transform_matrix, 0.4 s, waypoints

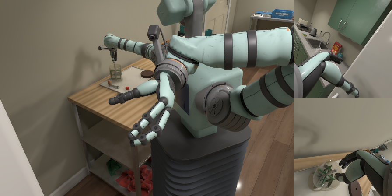R 135 -851 162, 0 0 -100, -47 -88 0, 22, tips 13 22 104, 20 57 106, 6 57 105. L 391 363 563, 96 4 -27, 5 -100 5, 81, tips 13 10 103, 18 -89 104, 3 -89 105. Base. Camera 456 650 779, -30 -80 -53, -93 37 -4
right matrix: 0.885 -0.466 0.002 0.135 -0.466 -0.885 0.000 -0.851 0.001 -0.001 -1.000 0.162; gripper: 0.022; thumb: 0.013 0.022 0.104; index: 0.020 0.057 0.106; middle: 0.006 0.057 0.105
left matrix: 0.267 0.053 0.962 0.391 0.061 -0.997 0.038 0.363 0.962 0.049 -0.270 0.563; gripper: 0.081; thumb: 0.013 0.010 0.103; index: 0.018 -0.089 0.104; middle: 0.003 -0.089 0.105
base: 0.000 0.000 0.000

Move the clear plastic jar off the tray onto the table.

right matrix: 0.885 -0.465 0.006 0.135 -0.465 -0.885 -0.015 -0.851 0.012 0.010 -1.000 0.164; gripper: 0.025; thumb: 0.012 0.020 0.105; index: 0.020 0.060 0.106
left matrix: 0.266 0.050 0.963 0.391 0.061 -0.998 0.035 0.363 0.962 0.049 -0.268 0.564
base: 0.000 0.000 0.001
